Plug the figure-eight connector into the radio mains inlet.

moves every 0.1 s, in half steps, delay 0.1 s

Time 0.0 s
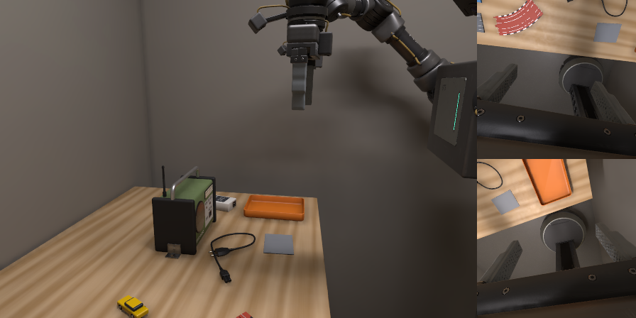C513 R554511513500600500531500595110e612442541 L527510399500600500531500595110e585438371

hold
R500496500 L500494500
R500482500e500484500 L500482500e500484500
R500466500e500466500 L500466500e500466500
R502450501e501452498 L502450501e502452501
R502442501e504448495 L503442500e504448505
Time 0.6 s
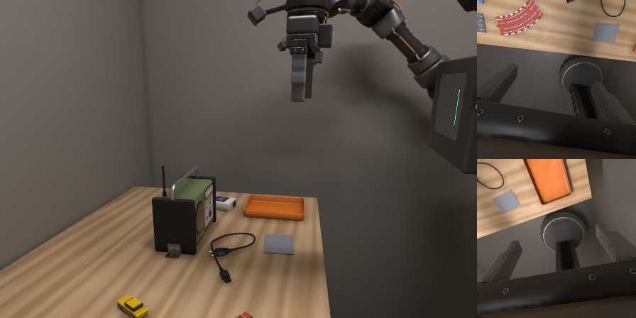C513 R554505513500600500531500595110e612437540 L527505399500600500531500595110e585433372

R502442501e504448495 L502442501e502448504
R500448500e501450498 L500450500e502450501
R500454500e499454502 L500454500e498454499
R500454500e499454502 L500454500e500454500
R500456500e499454502 L500454500e498454499
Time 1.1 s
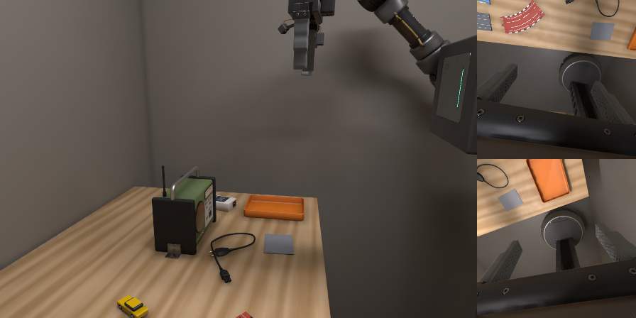C513 R554493513500600500531500595110e612425540 L528492399500600500531500595110e586421372

R500462500e498456506 L500462500e498456496
R502474501e497466508 L500474500e495466494
hold
hold
hold
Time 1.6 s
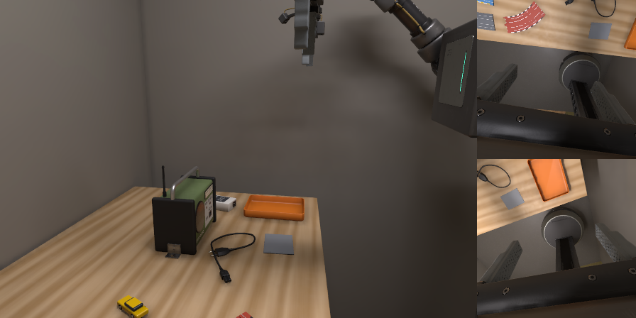C513 R554488513500600500531500595110e612418541 L527487399500600500531500595110e585414371

hold
hold
hold
hold
L499504494
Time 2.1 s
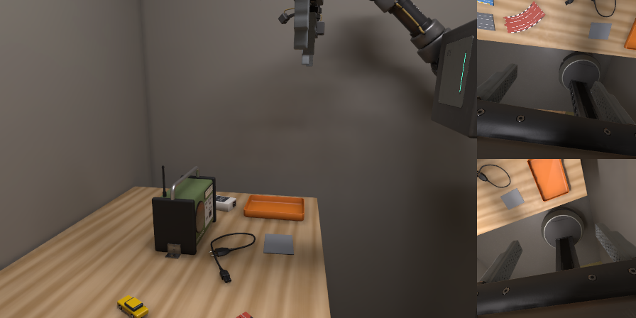C513 R554487513500600500531500595110e612418541 L527487399500600500531500595110e585414371

L497510488502502501500
L495516479505502504500
L493522472506504505500
L492530467508504506500
L490538463509506504500
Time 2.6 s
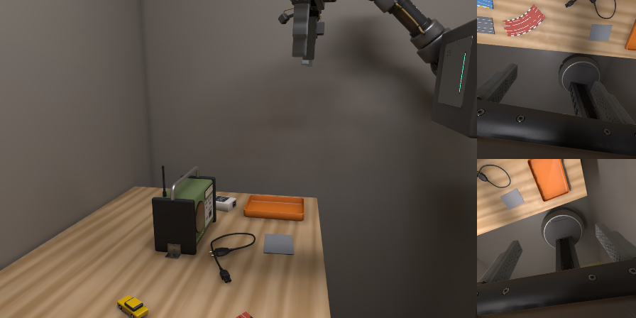C513 R554487513500600500531500595110e612418541 L526491394498600504534497594110e586418364

L491546458511506506500
L491554458511506508500
L491562458513506509500
L492570460516506512500
L496578462518506513500
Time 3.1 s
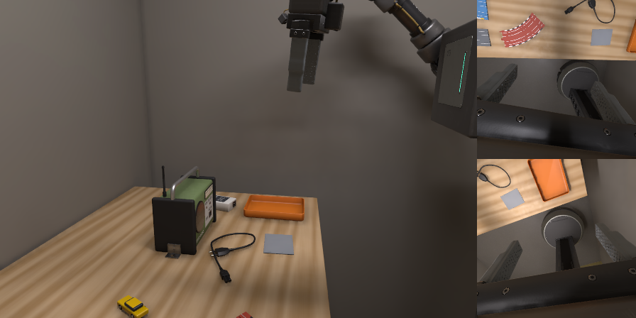C513 R554487513500600500531500595110e612418541 L524503385493599513538491592110e587427352

L498584469519506514500
L498590479519506514500
L500594490523506517500
L504598501524504518500
L506598512526504519500
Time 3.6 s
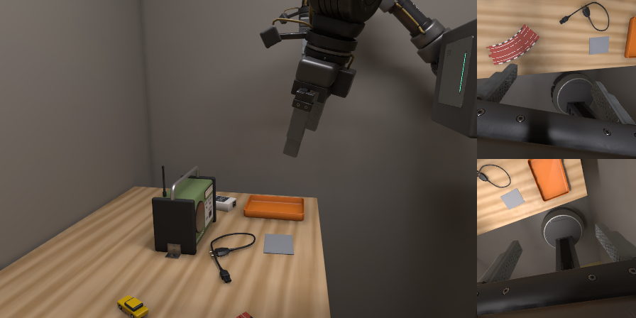C513 R554487513500600500531500595110e612418541 L523524379482594530545481587110e591448333

L507598525526502522500
L501592536527496525500
L492584541527488527500
L475572541526476529500
L461562536526464532500e539654494
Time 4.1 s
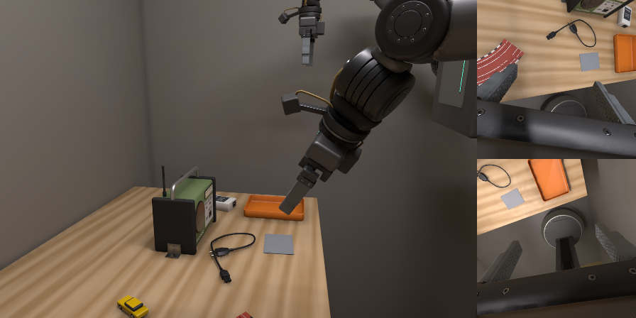C513 R554487513500600500531500595110e612418541 L522548387460578549545470584110e601488319

L455552531526454529500e544658505
R500500500 L457546528527448527500e545664520
L465540524526444522500e542652534
L473538520528442516500e541646545
L483534517527440510500e538638556
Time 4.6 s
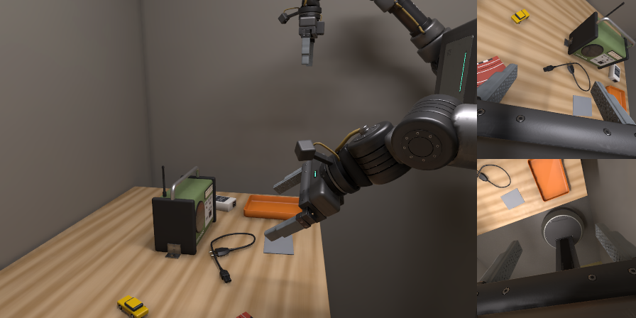C513 R554487513500600500531500595110e612418541 L514559393430559541519460589110e609517322

L487532511529438504500
L491528498532432501500
L493526482535426496500
L500528473537424490500
L508528469537426487500
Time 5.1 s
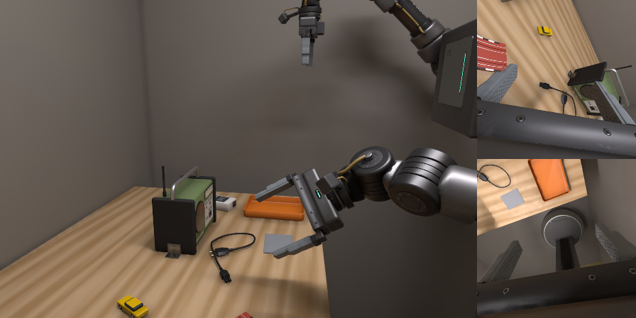C513 R554487513500600500531500595110e612418541 L511566393415551511473438573110e617547338

L519534471536430484500
L528540479534436480500
L536540489533442479500
L540538497531448478500
L541536505527456480500e501532556
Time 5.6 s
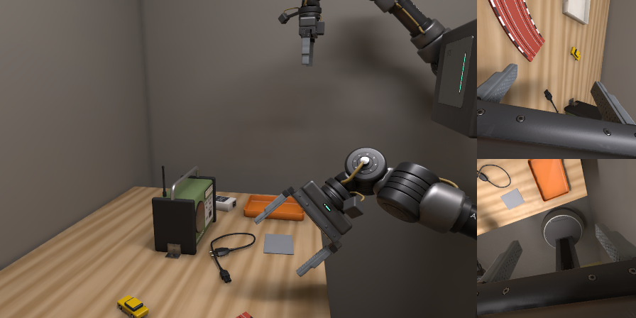C513 R554487513500600500531500595110e612418541 L517575388425564484434430528110e620564357

L540534510524462481500e500526547
L534528510519470481500e496512529
L531524513516476485500e500514534
L523518512511482488500e498510526
L516510509508488493500e498508516
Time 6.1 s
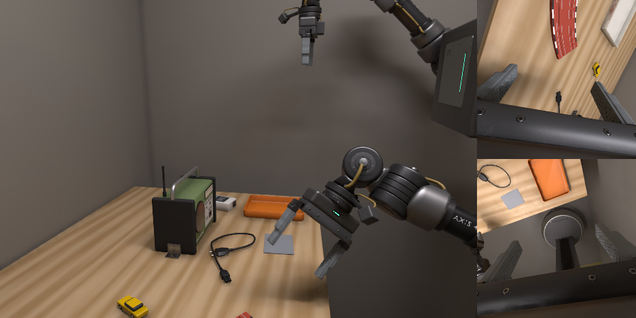C513 R554487513500600500531500595110e612418541 L526583391441578478421439496110e621570369

L508506506505494496500e498504509
Le499502504
L500500500
hold
hold
L484502518500498490460
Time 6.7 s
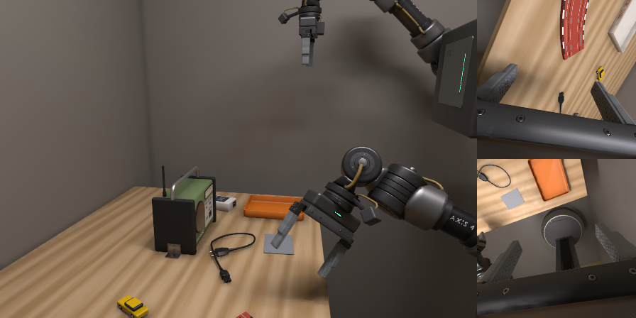C513 R554487513500600500531500595110e612418541 L527584392444580478420441491110e621572371

L464506538500496480460
L442510559500492470460
L429514569499490464500
L424516576500488460460
L424518576501488458462
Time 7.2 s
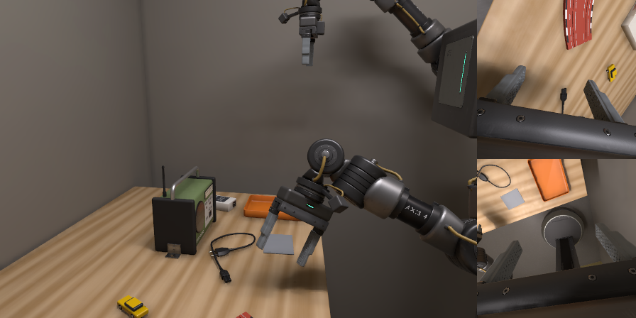C513 R554487513500600500531500595110e612418541 L518586401459588476411456487080e603570383

L425520574501488458500
L428526571500490460500
L432534562499492464500
L442538549500492470500
L459538532502494477500
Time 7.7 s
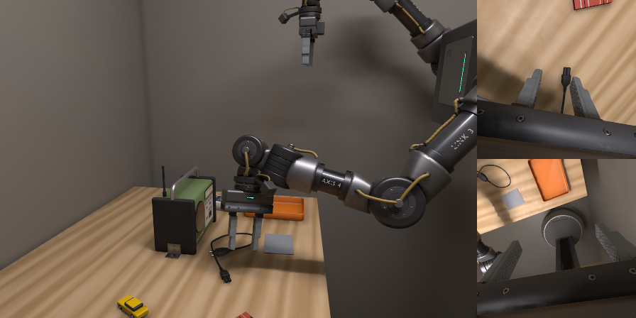C513 R554487513500600500531500595110e612418541 L498593420497596473403490478042e570551409

L474532518502494484500
L488520506
hold
hold
hold
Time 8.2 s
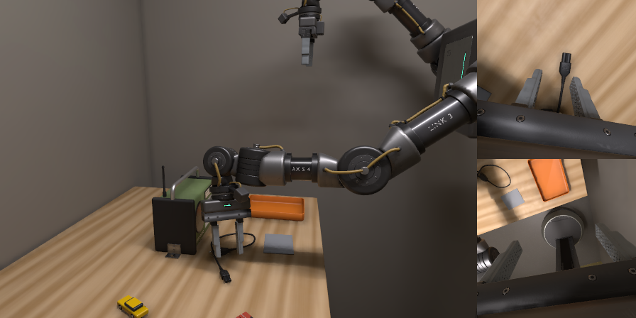C513 R554487513500600500531500595110e612418541 L494598423507596473403500474042e564544415

hold
L493510500
L486518499
L484528498
L488534493
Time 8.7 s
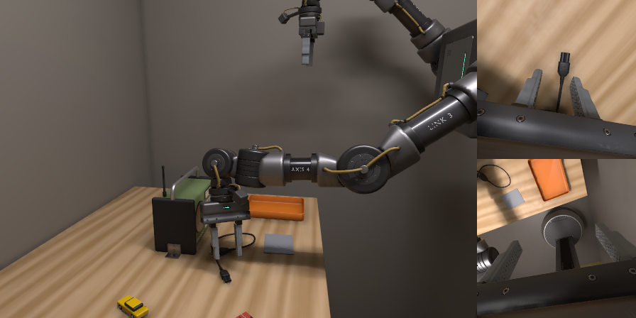C513 R554487513500600500531500595110e612418541 L492600423507596473403500474042e562542416

L494538491
L499532492500502500500
L502526494
L501516496
L501508498
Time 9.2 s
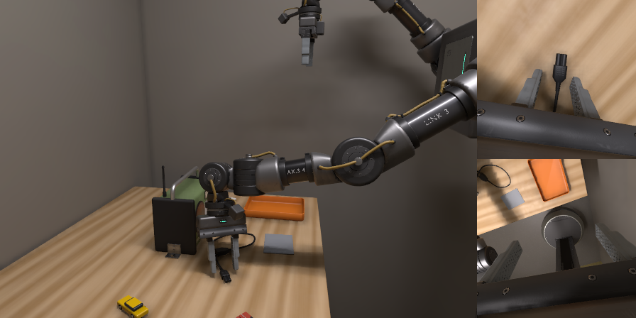C513 R554487513500600500531500595110e612418541 L491608421507596473403500475042e561540417

L500502500
hold
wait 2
L500500500500500500460
L500500500500500500460
L500500500500500500460
